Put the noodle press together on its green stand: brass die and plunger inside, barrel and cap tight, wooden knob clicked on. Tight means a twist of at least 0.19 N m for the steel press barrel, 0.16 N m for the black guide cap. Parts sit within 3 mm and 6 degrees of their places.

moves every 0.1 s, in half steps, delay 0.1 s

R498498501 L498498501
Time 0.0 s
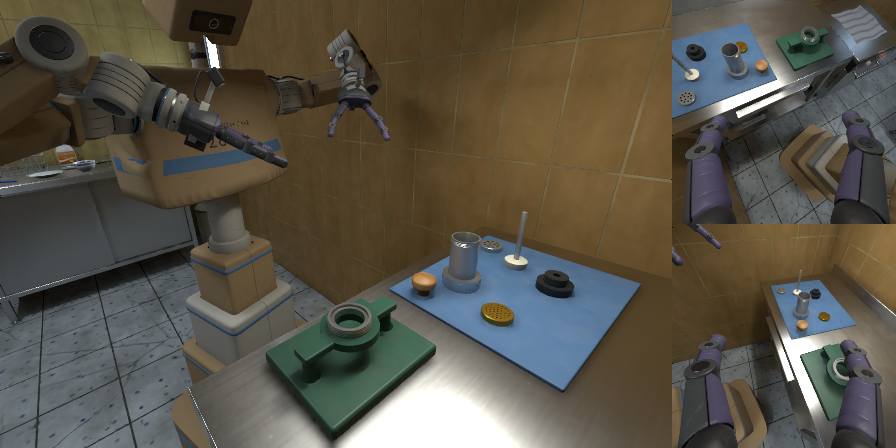C523 R471526391582550529534499406126t500426646i500574647e376513340 L514527461505573432403487478126t500575646i500426647e525494556

R498492501 L498492501
R497476502e508492501 L497478502e508498484
R497460502e511478502 L497460502e512488479
R498450501e512468503 L498450501e510478477
R498450501e511466502 L497450500e509472478
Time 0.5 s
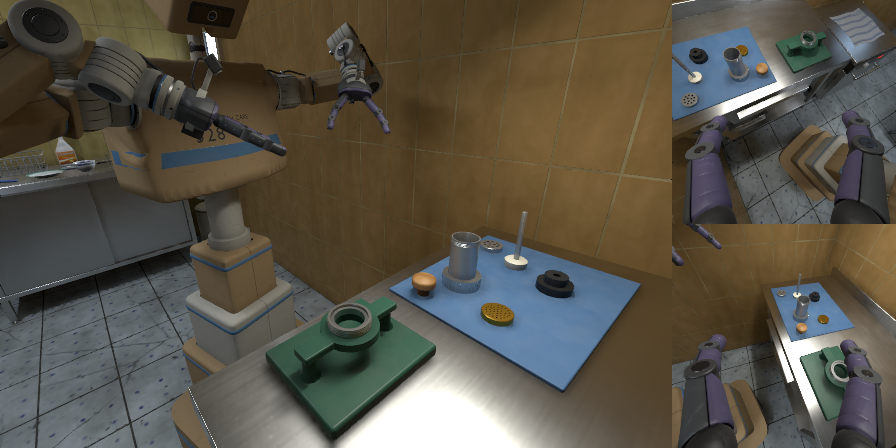C523 R471520391582550529534499406126t500426646i500574647e377510340 L514521461505573432403487478126t500575646i500426647e526493554

R498456501e508468501 L497456500e506470485
R498468501e505476504 L497468502e502474493
Re504492502 L497486502e504488499
hold
hold
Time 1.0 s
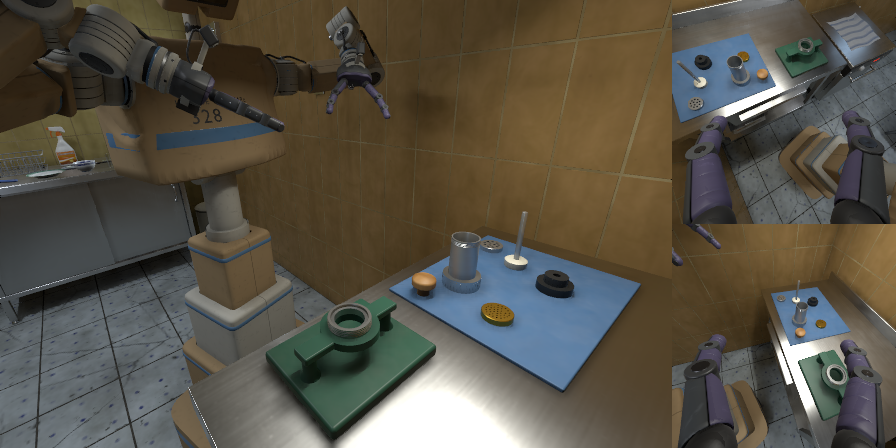C523 R471512391582550529534499406126t500426646i500574647e379503341 L514514461505573432403487478126t500575646i500426647e527486551

hold
hold
B501499499
B505496493
B513489482
B521481471
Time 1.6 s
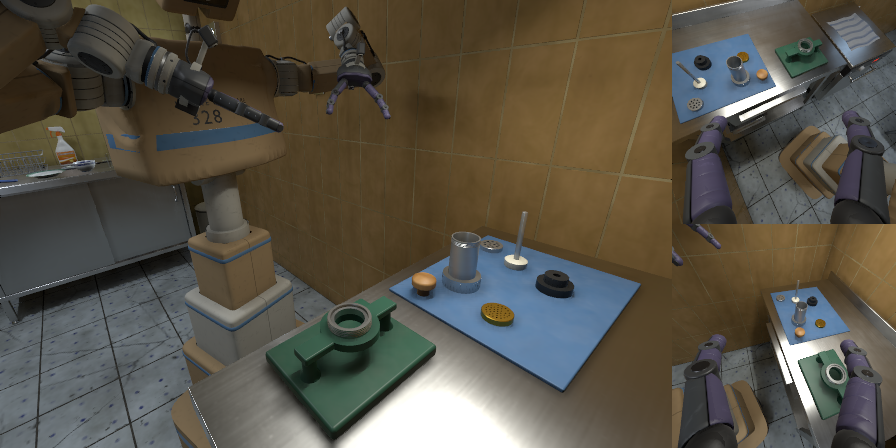C523 R470512390582550528533499406126t500426646i500574647e378503340 L514514460505573432403487479126t500575646i500426647e528486549

B529475461
B534470453
B538465447
B539464445
B540464444
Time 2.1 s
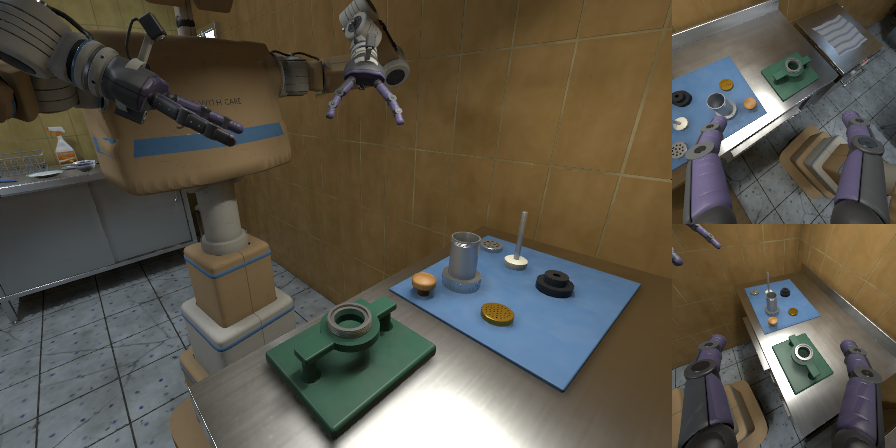C523 R462512361585550516519499402126t500426646i500574647e362503327 L515514423494573432401486494126t500575646i500426647e542486510

B537467449
B533470455
B527476463
B518484475
B510492486
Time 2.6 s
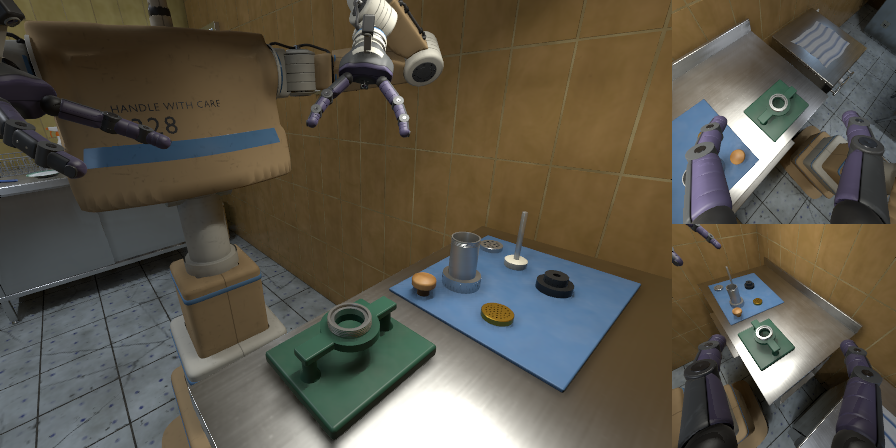C523 R446512331587550501502499400126t500426646i500574647e341503313 L509514384483573434401487510126t500575646i500426647e551486463

hold
hold
hold
hold
hold
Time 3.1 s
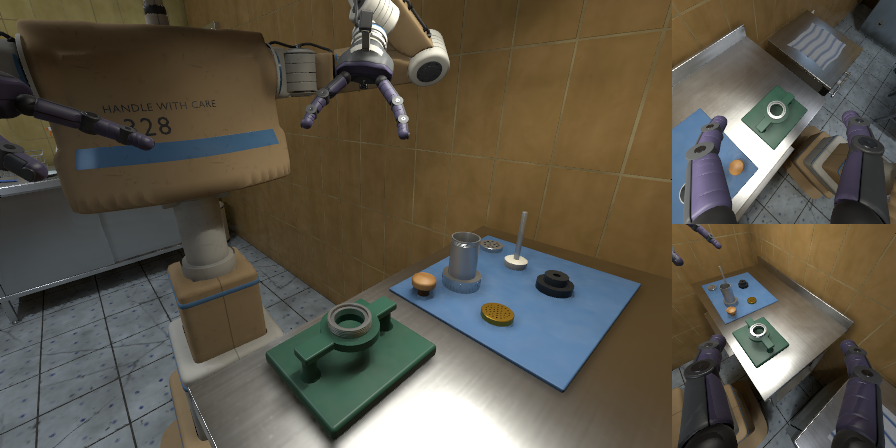C523 R442512327587550498499499400126t500426646i500574647e339503312 L507514377481573434402487514126t500575646i500426647e552486456

hold
hold
hold
hold
L501498503500498500500t500499500i500501500
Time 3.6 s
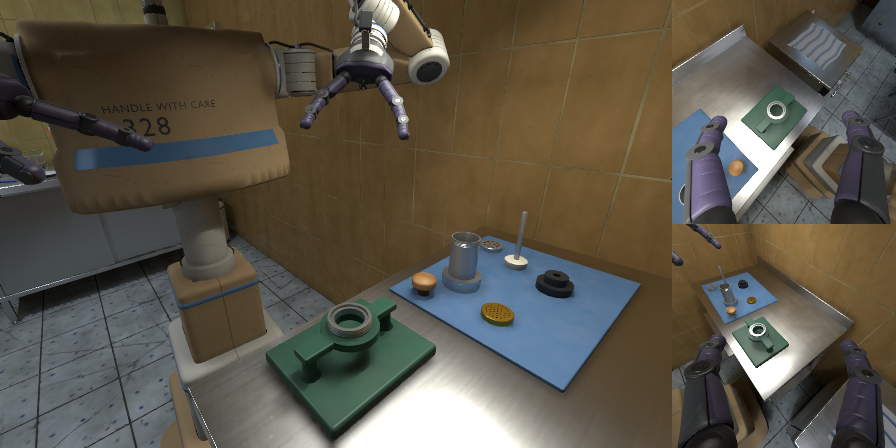C523 R442512326587550498499499400126t500426646i500574647e339503312 L507514377481573435402487514126t500575646i500426647e552486456

L512502500504492505500t500488500i500512500e502496511
L524508499507480514500t500488500i500512500e498494518
L535520501513458528500t500490500i500511500e497488524
L542534501520438539500t500493500i500511500e497480524
L543540499525424547500t500494500i500511500e497474515
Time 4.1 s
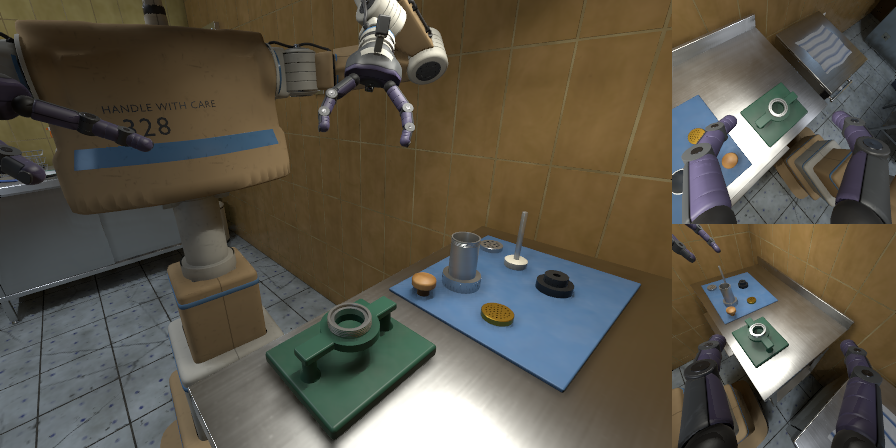C523 R442512326587550498499499400126t500426646i500574647e339503312 L512517377483575436403475496107t500562646i500439647e552485460

L542542501524416548500t500495500i500511500e496470509
L542542501520412546500t500494500i500510500e497480501
L542544501517410547500t500493500i500504500e497490491
L540546500516408546500t500492500i500504500e500496486
L540544500514408542500t500502500i500504500
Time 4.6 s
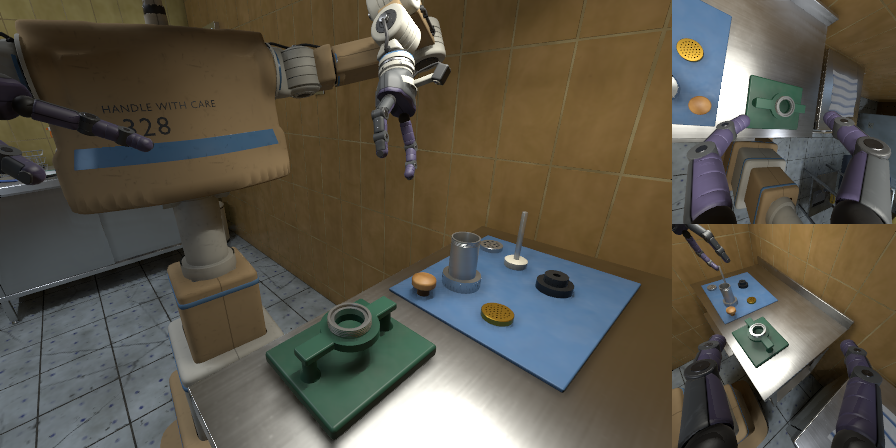C523 R442512326587550498499499400126t500426646i500574647e339503312 L523528376494582443446449433084t500553647i500453647e551479462

L540546500512406541500t500493500i500519498e501502477
L539544499508406539500t500497500i500500499e501500477
L540544500505404537500t500496499i500495500e500504474
L538544500503404533500
L539544502500402533500i500496500
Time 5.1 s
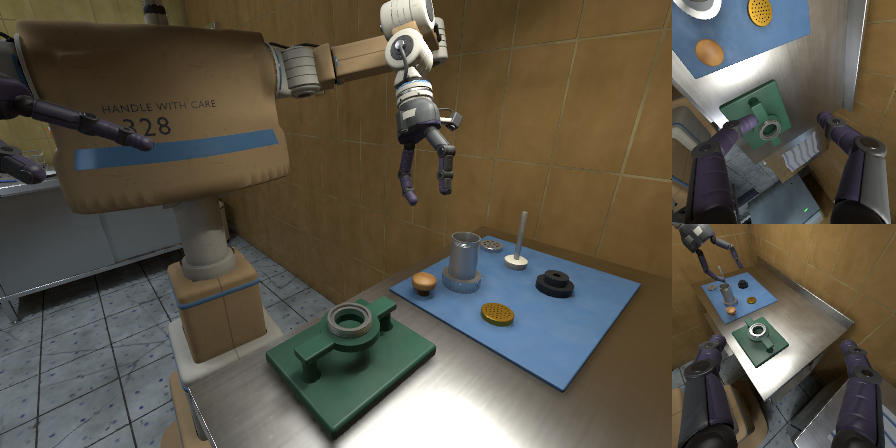C523 R442512326587550498499499400126t500426646i500574647e339503312 L535541376506588452537454419068t500546647i500461646e551480457

L539546499497402531500e500508474
L540546500494402527500e498504470
L542548498491400525500e497510467
L543550499489402524500e499526468
L546554499486400522500e498532466
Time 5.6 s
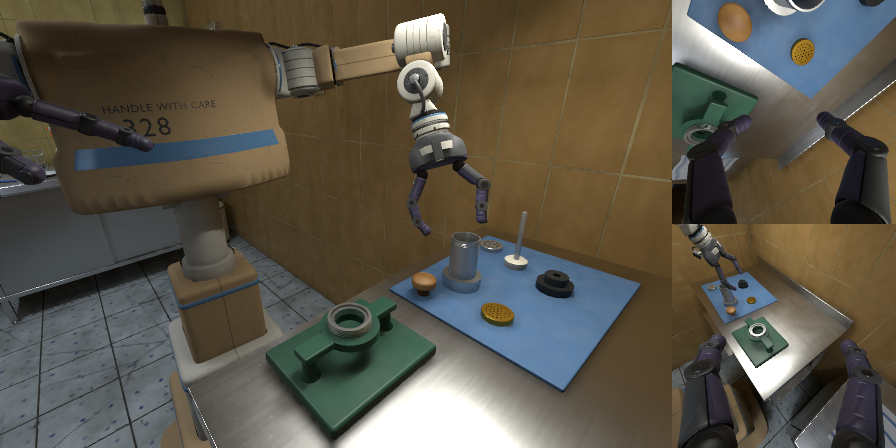C523 R442512326587550498499499400126t500426646i500574647e339503312 L548556375520591463597476494074t500545646i500455646e551483450

L548560500483400520500e499534468
L550568499480404516500
L550574499484428511500
L549578498488454507500
L539566499493476503500
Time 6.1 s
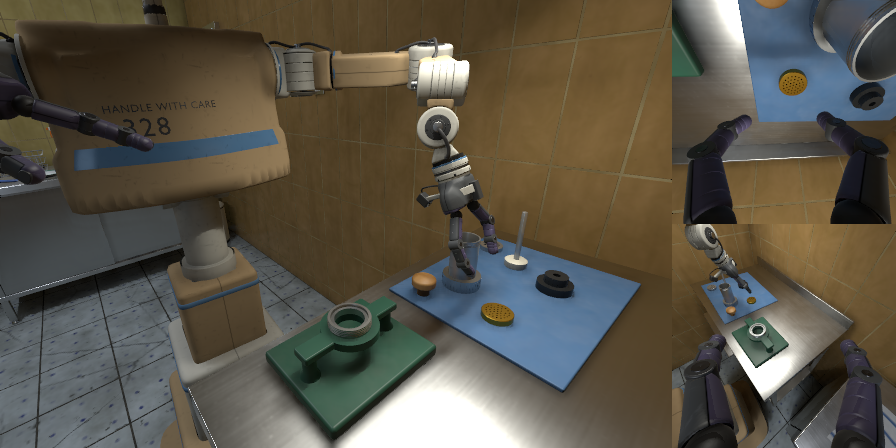C523 R442512326587550498499499400126t500426646i500574647e339503312 L562574375532591473569497572074t500545646i500455646e550493443

L523544501
L509522501
L502504501
hold
hold
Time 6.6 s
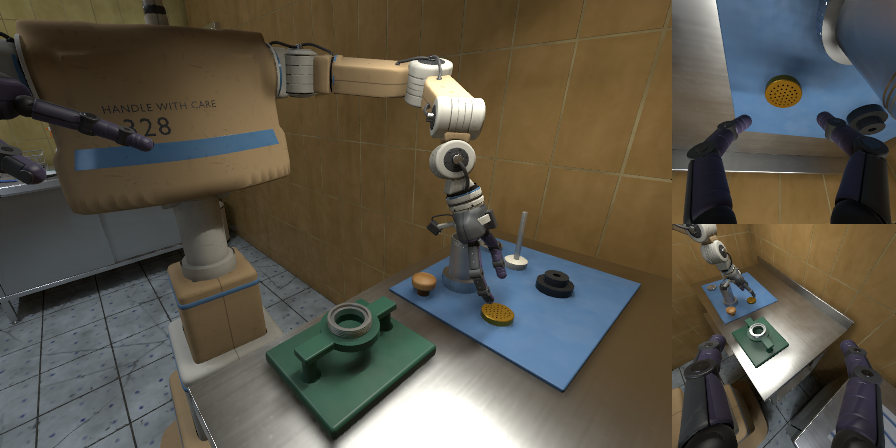C523 R442512326587550498499499400126t500426646i500574647e339503312 L569585374533591474561500579074t500545646i500455646e550499442

hold
hold
L496494502
hold
L496494502
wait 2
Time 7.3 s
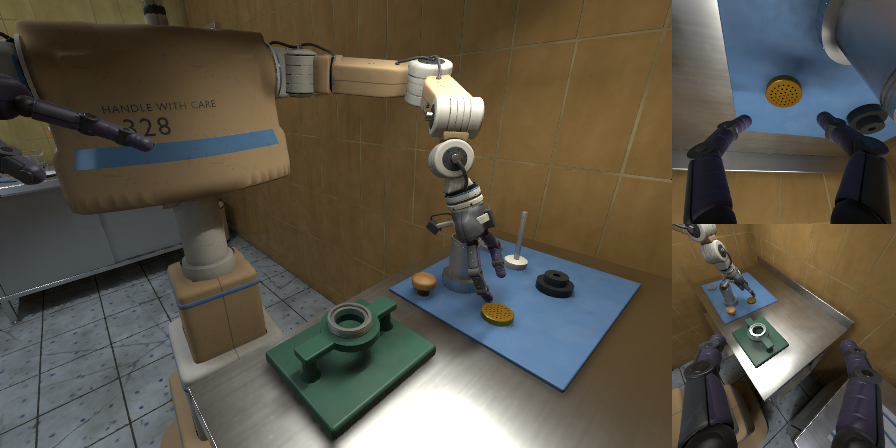C523 R442512326587550498499499400126t500426646i500574647e339503312 L568584374534591474561500579074t500545646i500455646e550499442

hold
L503514499t500495500i500505500
L505530496
L505544496t500499500i500501500
L507548497498500499500t500494500i500509500
L505540496t500499500i500501500
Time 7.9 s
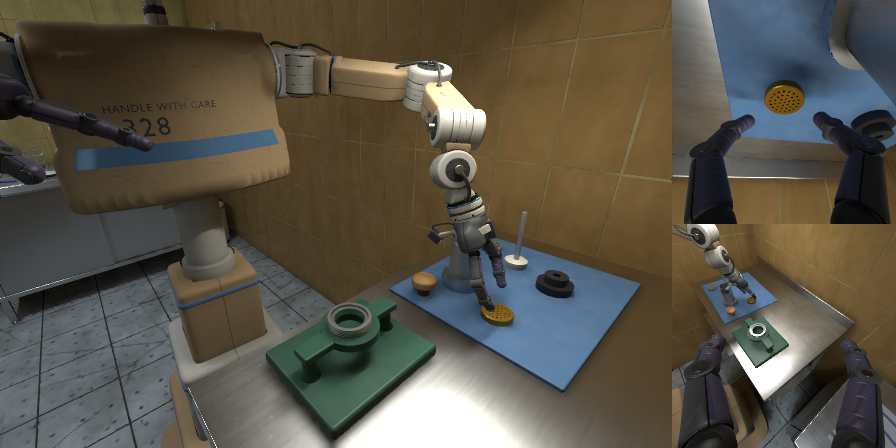C523 R442512326587550498499499400126t500426646i500574647e339503312 L569589374533591474561500579066t500541646i500459646e549502441

L504528498t500493500i500510499
L502514501t500501500i500499500
hold
hold
hold
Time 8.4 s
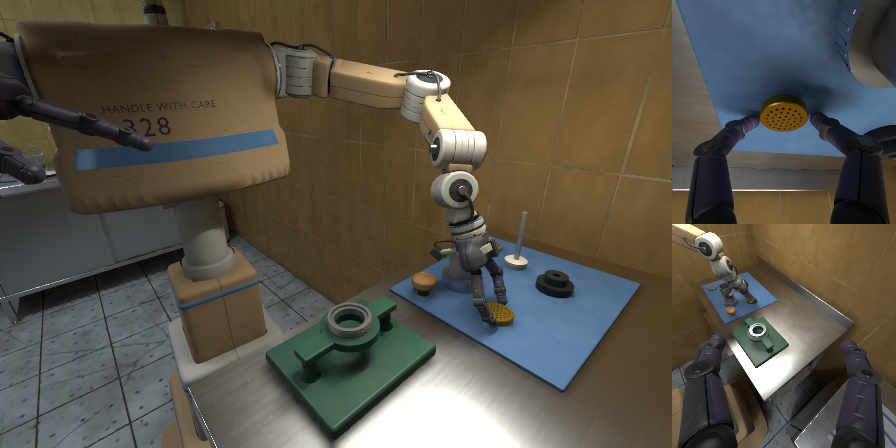C523 R442512326587550498499499400126t500426646i500574647e339503312 L571598373534590474561500579057t500538646i500464646e548506439

L497500501t500495500i500505500
L497502501i500505500
Lt500495500i500505500
Lt500495500i500505500
Lt500501500i500505500
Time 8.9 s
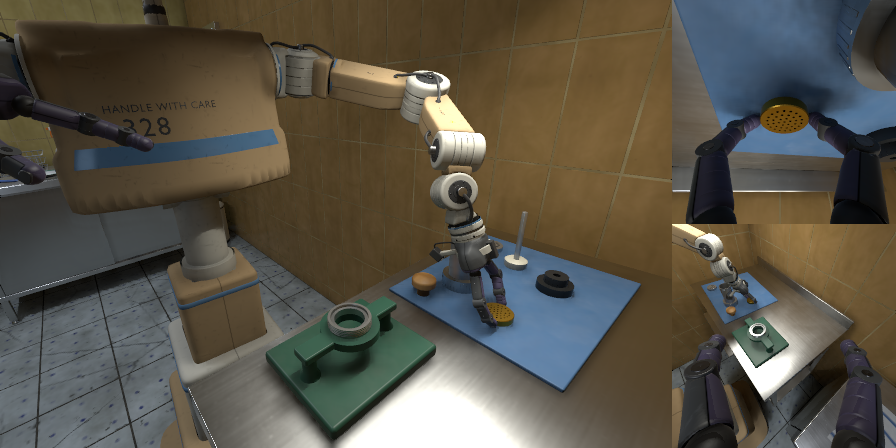C523 R442512326587550498499499400126t500426646i500574647e339503312 L571598373534590474561500579052t500535646i500466647e547507439

Lt500498500
Lt500493499i500510498
L499496502t500488497i500515496
L499494502t500488497i500516496
L497490501t500487498i500517496
L491474499t500488498
L481458497
L463438491500506500500
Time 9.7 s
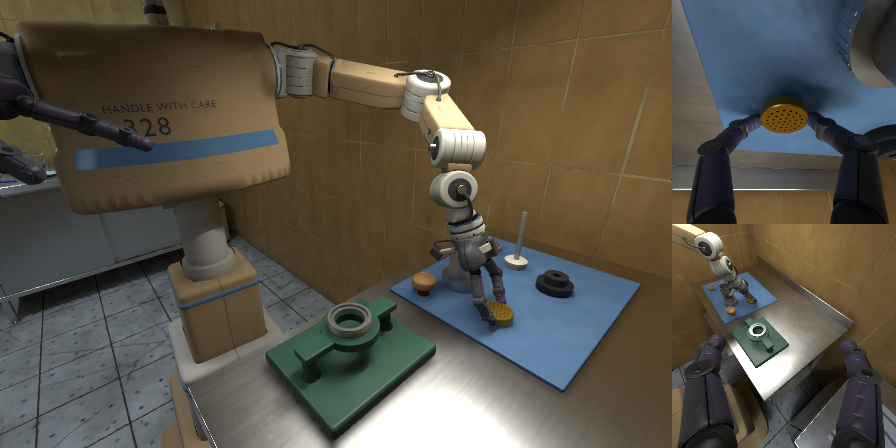C523 R442512326587550498499499400126t500426646i500574647e339503312 L570596372534590473561500579049t500533646i500468646e548506439

L449422484502512501500
L436430478502520501500
L431448475503528502500
L430462472502534501500e495480478
L433472471502536501500e495484478
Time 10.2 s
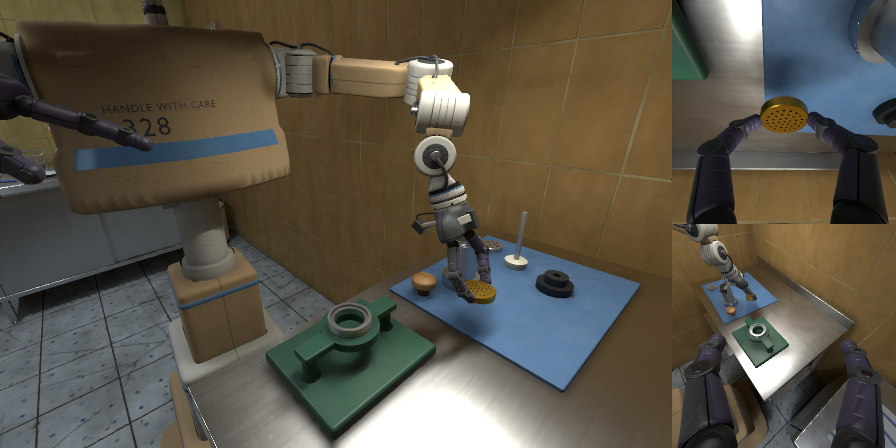C523 R442512326587550498499499400126t500426646i500574647e339503312 L556581367529591470572500569049t500533646i500468646e549499438

L435482475502536501500e496490481
L436486478500536500500e495494482
L436484478500536500500
L435484480500536500500
L434484481500536500500
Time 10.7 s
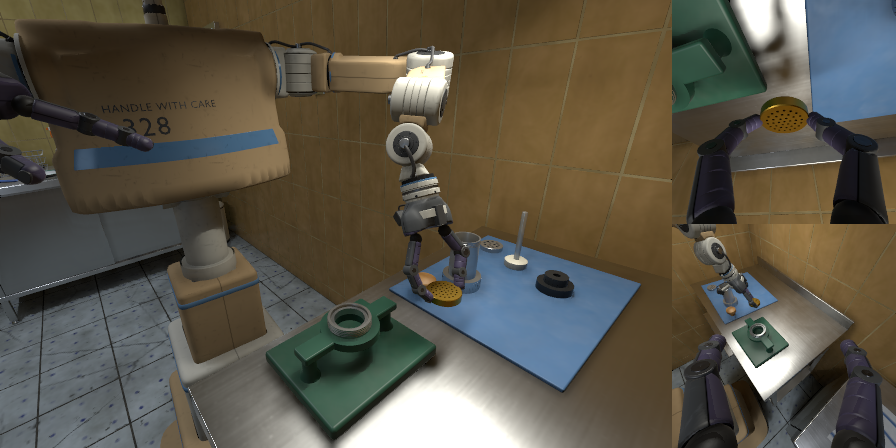C523 R442512326587550498499499400126t500426646i500574647e339503312 L541577361519591463589500545049t500533646i500468646e547496433

L433484483499536502500
L433486486499536502500
L431486489500536500500
L430486491500536500500
L433486490500534500500
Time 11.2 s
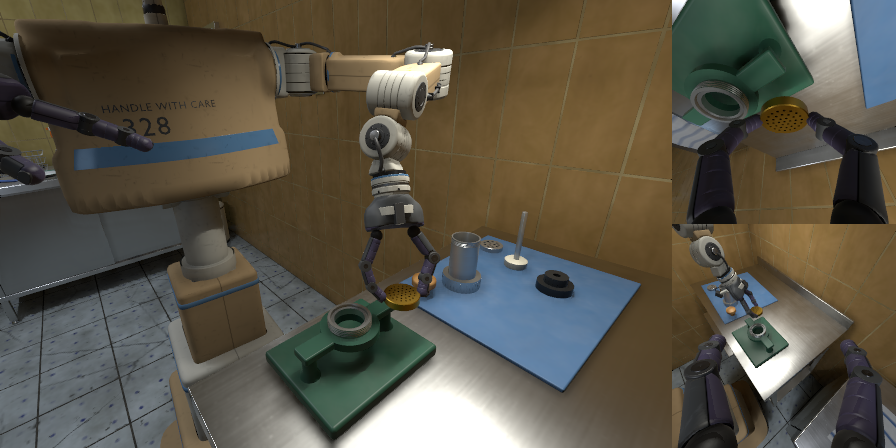C523 R442512326587550498499499400126t500426646i500574647e339503312 L523574355506591459599500513049t500533646i500468646e545495428

L430488491499536502500
L434494491497534501500e486494474
L454506494497522501500e489504481
L472514499499512502500e494516491
L487510501499506502500e496510495
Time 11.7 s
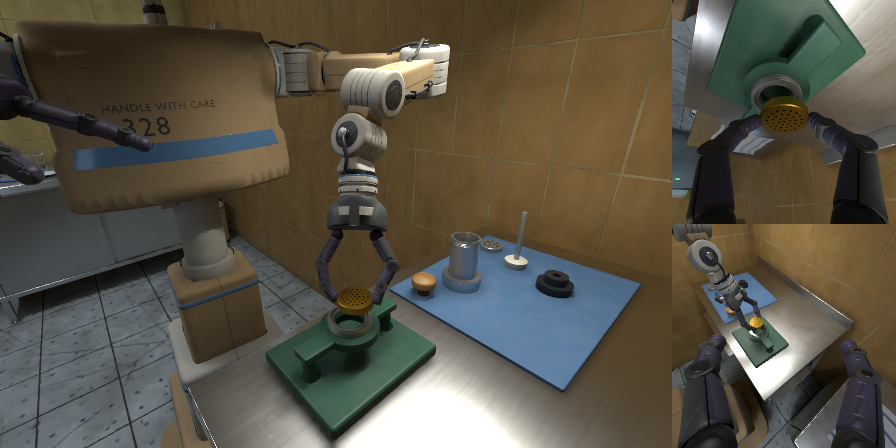C523 R442512326587550498499499400126t500426646i500574647e339503312 L504573352492591458598499480049t500533646i500468646e542495421

hold
hold
hold
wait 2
L502498504
hold
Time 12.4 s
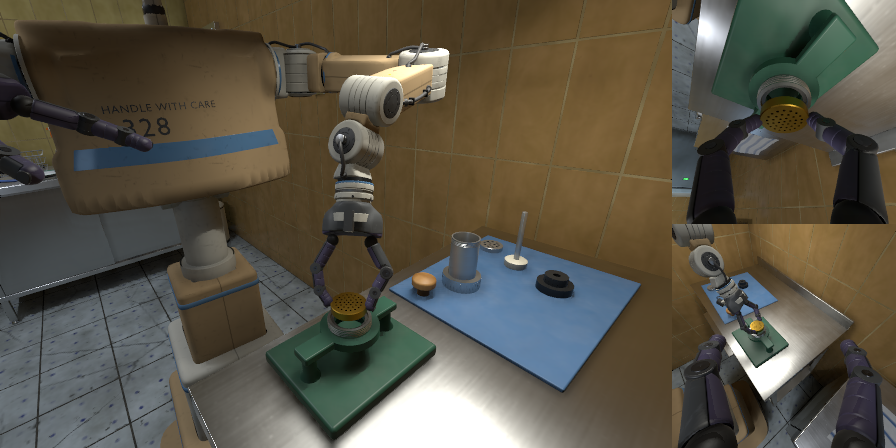C523 R442512326587550498499499400126t500426646i500574647e339503312 L502574352491590458597500478049t500533646i500468646e542496421

hold
L500496504
hold
hold
L501504503
L498512503
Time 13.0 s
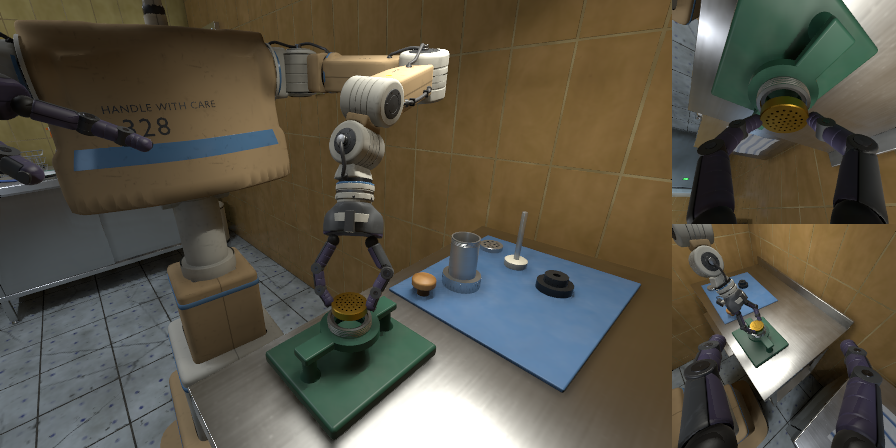C523 R442512326587550498499499400126t500426646i500574647e339503312 L502575352491590458597500478049t500533646i500468646e542496421

L498512503
L501510503t500491498i500513497
L501506503t500497499i500504499
Lt500501500i500499500
Lt500503500i500497500
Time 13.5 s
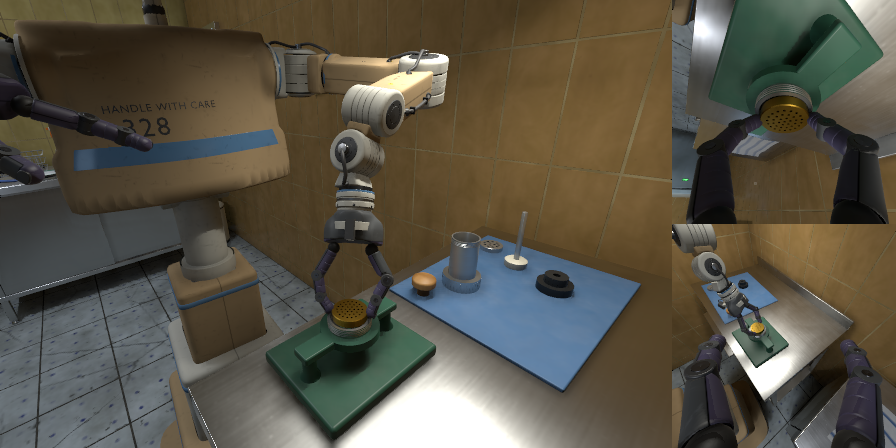C523 R442512326587550498499499400126t500426646i500574647e339503312 L502578352490590458598500478050t500535646i500468646e542498421

Lt500504500i500494500
Lt500508500i500490501
Lt500505500
Li500496500
L498494503t500504500i500496500
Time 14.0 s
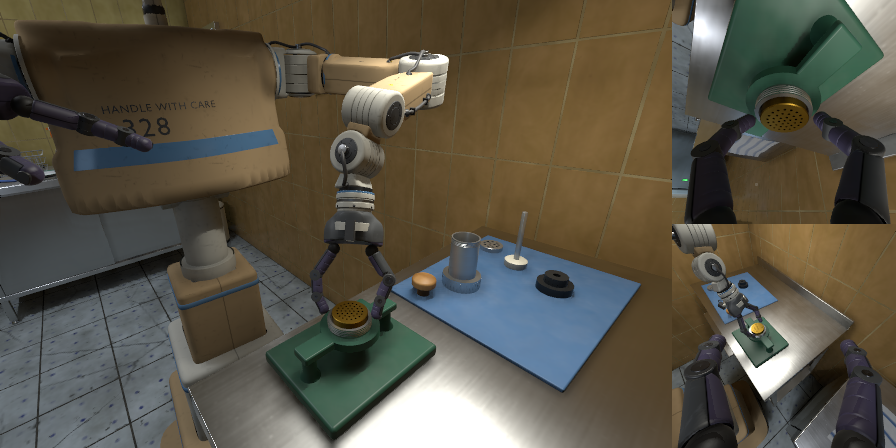C523 R442512326587550498499499400126t500426646i500574647e339503312 L502578352491590458598500478067t500542646i500459647e541498421

L503476507
L510458514500496500500i500497500
L541450533500486500500
L571452553500476500500
L591466566498470499500
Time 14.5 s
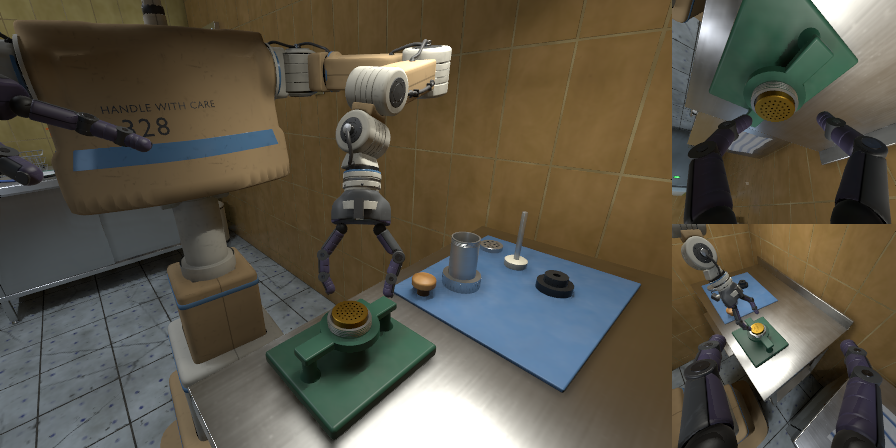C523 R442512326587550498499499400126t500426646i500574647e339503312 L508570356494590457599500485074t500545646i500455647e544494426

L599480571498466499500
L601484576498464499500e526486597
L596486580498464499500
L589488588500466500500
L584488592500466500500
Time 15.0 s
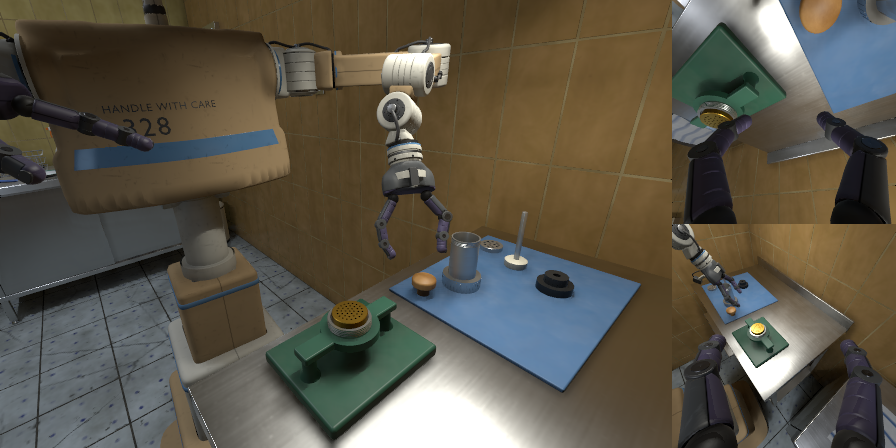C523 R442512326587550498499499400126t500426646i500574647e339503312 L535565376508589456599499517074t500546646i500455647e552490452

L579488598498466499500
L575490602498466499500
L569492599498466499500
L563498588498470499500
L545510555498480499500
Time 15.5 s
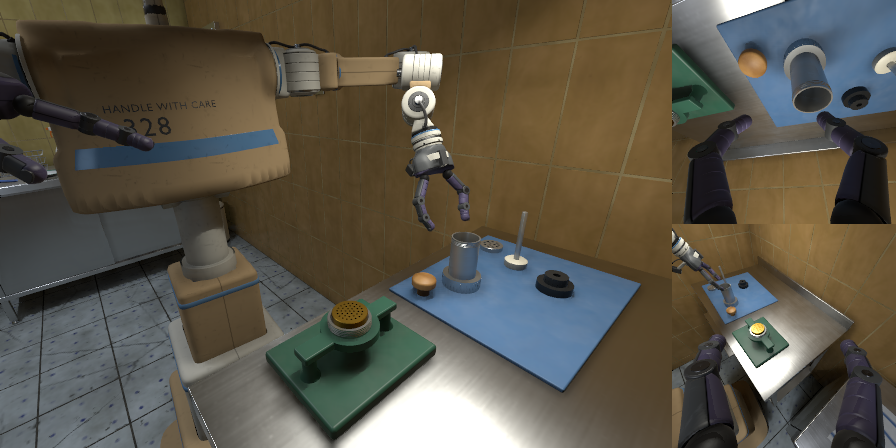C523 R442512327587550498499499400126t500426646i500574647e339503312 L555563402521589459589500546074t500546646i500455647e548491481

L528520523498490499500
L511514505
L502504501
hold
hold
